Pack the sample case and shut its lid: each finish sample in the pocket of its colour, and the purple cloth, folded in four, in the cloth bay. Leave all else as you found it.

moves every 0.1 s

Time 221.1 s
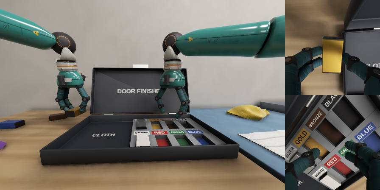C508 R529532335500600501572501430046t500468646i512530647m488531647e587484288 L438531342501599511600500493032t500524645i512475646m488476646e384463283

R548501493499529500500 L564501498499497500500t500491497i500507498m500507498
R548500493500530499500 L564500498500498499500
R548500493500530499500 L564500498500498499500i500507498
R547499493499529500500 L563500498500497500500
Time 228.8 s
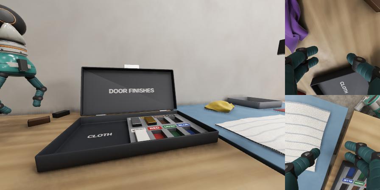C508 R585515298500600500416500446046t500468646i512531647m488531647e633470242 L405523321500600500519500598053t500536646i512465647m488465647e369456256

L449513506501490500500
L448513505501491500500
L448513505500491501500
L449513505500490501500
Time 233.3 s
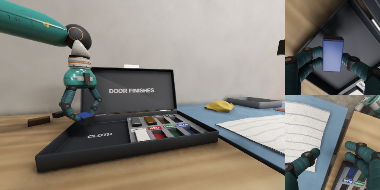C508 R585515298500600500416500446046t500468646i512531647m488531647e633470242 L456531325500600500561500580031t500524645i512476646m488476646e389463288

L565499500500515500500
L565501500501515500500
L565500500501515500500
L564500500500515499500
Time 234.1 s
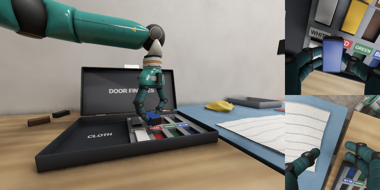C508 R585515298500600500416500446046t500468646i512531647m488531647e633470243 L512531325499600500589501545031t500524645i512476646m488476646e436467308

L565500500501515499500
L565500500501515500500
L562502501501514500500
L548511501500510499500
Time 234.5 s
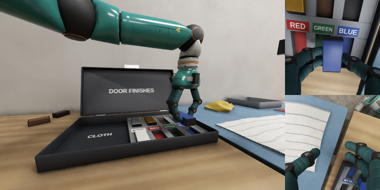C508 R585515298500600500416500446046t500468646i512531647m488531647e633470243 L539532325499600500597501526031t500524645i512476646m488476646e464469306

L533519500500506499500
L515515501501503499500
L504505501
hold
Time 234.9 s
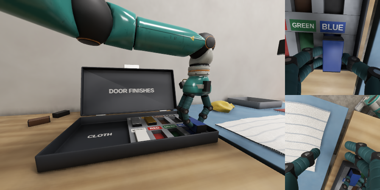C508 R585515298500600500416500446046t500468646i512531647m488531647e633470242 L545537326500600500598500522031t500524645i512476646m488476646e474473302

hold
L499504500
L498508501
L498510501
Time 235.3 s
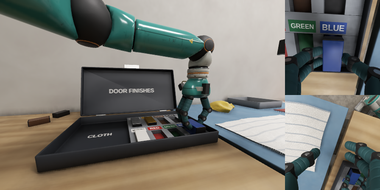C508 R585515298500600500416500446046t500468646i512531647m488531647e633470242 L544539326500600500598500522031t500524645i512476646m488476646e473474303

L499509500
L500509500
L501509500t500493498i500506499m500506499
L500507500t500498500i500502500m500502500
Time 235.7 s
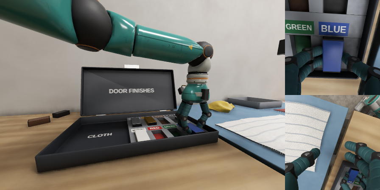C508 R585515298500600500416500446046t500468646i512531647m488531647e633470242 L544543326500600500598500522032t500525645i512476646m488476646e473476303

L500504500t500501500i500499500m500499500
Lt500502500i500498500m500498500
Lt500503499i500496500m500496500
L499502500t500504499i500495500m500495500
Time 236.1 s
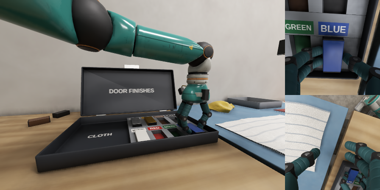C508 R585515298500600500416500446046t500468646i512531647m488531647e633470243 L544543326500600500598500522036t500528645i512475646m488475646e474476303

L498497500500501500500t500506500i500493501m500493501
L490480499500505500500i500492501m500492501
L478466498500508500500t500502501i500496501m500496501
L460472497500510500500i500499500m500499500
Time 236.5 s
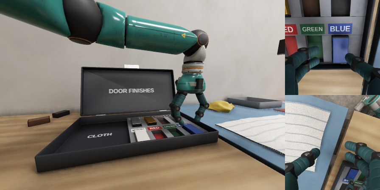C508 R585515298500600500416500446046t500468646i512531647m488531647e633470242 L538534325500600501599500513047t500532645i512468647m488468647e468472305

L445489496499510500500i500501500m500501500
L437499496499510501500
L436500496499510501500
L436500495499510501500
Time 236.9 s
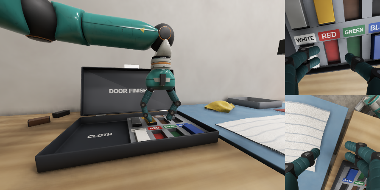C508 R585515298500600500416500446046t500468646i512531647m488531647e633470242 L512532323500600500600500498046t500532646i512469647m488469647e441469309

L437500495499510500500e439494493
L436501495499510500500
L437501495500510501500
L436501495500510501500
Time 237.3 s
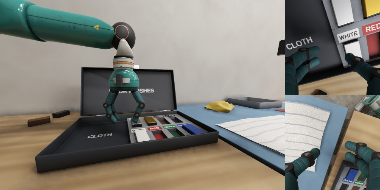C508 R585515298500600500416500446046t500468646i512531647m488531647e633470242 L484533321500600501599500483046t500532646i512469647m488469647e415467304

L438500496499509500500
L438500496499509500500
L437500496499510501500
L437500495500510501500e456490462
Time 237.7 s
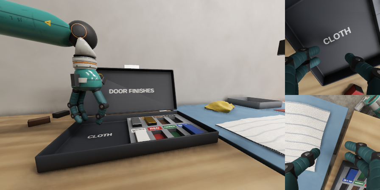C508 R585515298500600500416500446046t500468646i512531647m488531647e633470242 L457532319500600500595500469046t500532646i512469647m488469647e392466291

L436500496500510501500e460488459
L438500499500510500500
L438500502499510500500t500504500i500496500m500496500
L440501510500510501500
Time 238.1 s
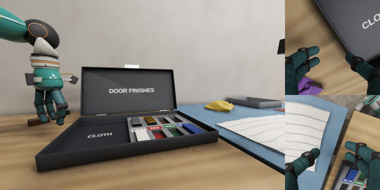C508 R585514298500600500416500446046t500468646i512531647m488531647e633469242 L430532319501600500590499456050t500534646i512467647m488467647e376461272

L445502517500510501500i500497500m500497500
L449502524500509501500
L455502529500509501500
L459502533500509501500
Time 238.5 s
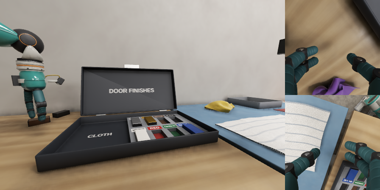C508 R585514298500600500416500446046t500468646i512531647m488531647e633469243 L409533330500600500583500444053t500536646i512465647m488465647e372461266

L461503536500509500500
L462502537500508500500e509506516
L462502537501508501500e511506519
L462502537501509501500
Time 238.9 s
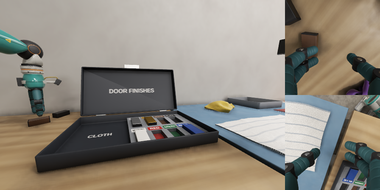C508 R585515298500600500416500446046t500468646i512531647m488531647e633469242 L392534346501600500575499434053t500536646i512465647m488465647e376464273

L465503534500508501500
L479501521501505501500
L493501508
hold
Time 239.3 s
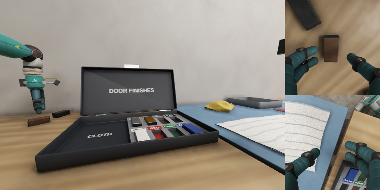C508 R585514298500600500416500446046t500468646i512531647m488531647e633469243 L385535354500600500571500429053t500536646i512465647m488465647e380467280

hold
L499513499500499500500t500497500i500503500m500503500
L497525499t500494499i500505499m500504499
L497527499t500497500i500503500m500503500
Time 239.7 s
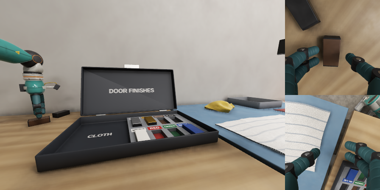C508 R585515298500600500416500446046t500468646i512531647m488531647e633469242 L384541353500600500572500430047t500532645i512468646m488468646e380469280

L499521499t500495500i500505500m500505500
L501511500t500496500i500505500
L501504500t500495500i500505500m500505500
L500500500t500495500i500505500m500505500
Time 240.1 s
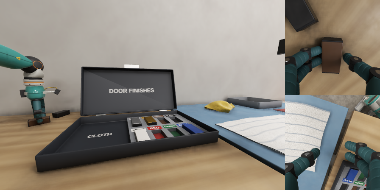C508 R585514298500600500416500446046t500468646i512531647m488531647e633469242 L384546353500600500572500430037t500527645i512473647m488473646e380472280

Li500504500m500505500
Lt500492498i500507499m500506499
L500496500500499500500t500484495i500512497m500511497
L502478499500496500500t500482494i500513496m500512496
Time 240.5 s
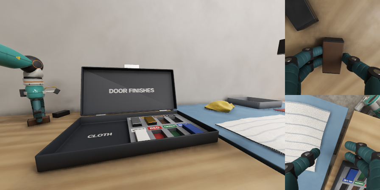C508 R585514298500600500416500446046t500468646i512531647m488531647e633469242 L384544353500600500572500431031t500524645i512476647m488476646e380471280

L506460495500492500500t500484494m500513496
L520464481500489500500t500487496i500512497m500511497
L535478468500488500500t500488496i500510497m500510497
L543490460500489500500t500489497m500509498
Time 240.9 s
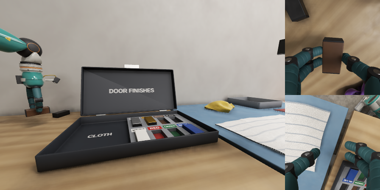C508 R585514298500600500416500446046t500468646i512531647m488531647e633469243 L395531344500600501582501443031t500524645i512476647m488476646e376464273

L546497457500489500500t500490497i500509498m500508498
L548501457499489499500
L550501460499489499500t500491497i500508498e497491491
L554501467499489499500m500507499
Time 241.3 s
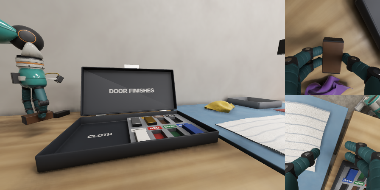C508 R585515298500600500416500446046t500468646i512531647m488531647e633470242 L415531326499600501590501457031t500524645i512476647m488476646e372460266

L558500477499489499500t500492498
L562501490499488499500i500507498
L563500502499488499500m500507498
L563500511499489499500m500506498e535508545
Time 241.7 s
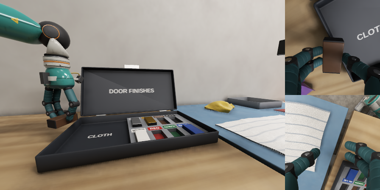C508 R585515298500600500416500446046t500468646i512531647m488531647e633470242 L441531323500600500596500473032t500525645i512476647m488476647e379462277

L562500517500489499500t500492498i500506498
L561500520500489500500t500493498m500505499
L561500520500490500500i500506499
L561500520501490500500t500492498
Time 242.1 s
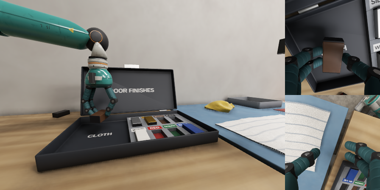C508 R585514298500600500416500446046t500468646i512531647m488531647e633469243 L468531331500600499599500488032t500525645i512476647m488475647e399465296

L561500520501490499500m500506499e554504528
L561499520501489499500e556502523
L560499519500489500500e560503519
L559501519500490500500t500494498
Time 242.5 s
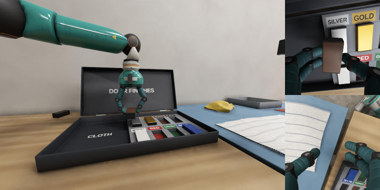C508 R585515298500600500416500446046t500468646i512531647m488531647e633470243 L494531340500600499600500504032t500524645i512476647m488475647e424468306

L561500520501490500500i500505498m500505498
L560500520501490500500
L558502519501490499500t500494499i500505499m500504499
L545512514502493499500t500492498i500506499m500506499
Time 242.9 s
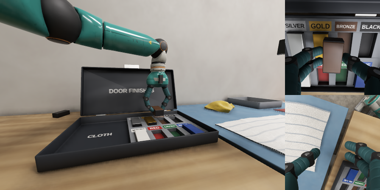C508 R585515298500600500416500446046t500468646i512531647m488531647e633470243 L519532348500600499598500519032t500525646i512476647m488475646e453470308

L528520508502496500500t500490497i500507498m500507498
L513516504
Lt500492497i500507498
L499501501t500492498m500506499
